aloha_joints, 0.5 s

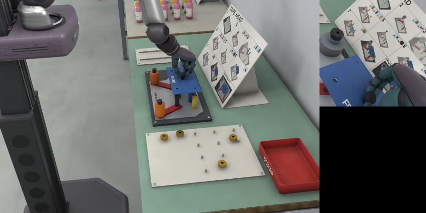R joints -18 63 -20 109 -42 -38 33, 526 68 119, 0 -1 -100, 89 45 0, 16, tips 14 31 124, 24 62 125, 6 62 125, -10 42 56, -22 42 51. Torso joints 908. Base. Camera 330 -1174 845, 7 82 -57, 99 -11 -3
[-0.320, 1.098, -0.346, 1.904, -0.737, -0.655, 0.568, 0.16, 0.014, 0.031, 0.124, 0.024, 0.062, 0.125, 0.006, 0.062, 0.125, -0.010, 0.042, 0.056, -0.022, 0.042, 0.051, 0.908, 0.000, 0.000, 0.000]

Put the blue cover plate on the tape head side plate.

[-0.305, 1.119, -0.337, 1.889, -0.740, -0.673, 0.571, 0.01, 0.016, 0.049, 0.118, 0.022, 0.053, 0.122, 0.006, 0.054, 0.121, -0.011, 0.042, 0.057, -0.021, 0.041, 0.052, 0.908, 0.000, 0.000, 0.000]
